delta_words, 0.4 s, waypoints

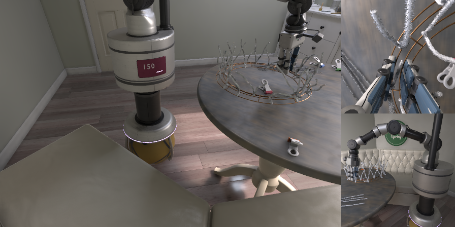R 492 327 789, 19 97 12, -85 22 -49, 18. Camera 698, -1 58 81, 100 2 0

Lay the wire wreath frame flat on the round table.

R right 9 down 46 away 1 tipaway 0 close 18
